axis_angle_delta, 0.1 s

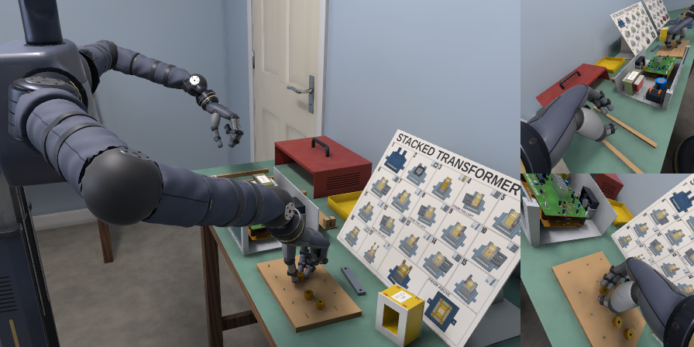R 513 -295 849, 0 0 -100, 81 58 0, 13, tips 16 31 124, 24 61 125, 6 58 126, -10 41 66, -22 39 59. L 467 298 953, -8 -39 -92, -86 49 -14, 22, tips 14 -28 124, 24 -65 125, 6 -65 125, -10 -41 66, -22 -39 60. Base. Camera 244 -1076 1397, 22 90 -37, 97 -24 -2

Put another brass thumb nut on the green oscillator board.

right position: 0.0 0.0 0.0; gripper: 1.2; thumb: -0.1 -0.1 0.0; index: 0.0 -0.4 0.0; middle: 0.0 0.1 -0.1; ring: 0.0 0.0 -0.1; little: 0.0 0.0 0.0
left gripper: 2.2; thumb: 0.0 0.0 0.0; index: 0.0 0.0 0.0; middle: 0.0 0.0 0.0; little: 0.0 0.0 0.0
base: 0.0 0.0 0.0
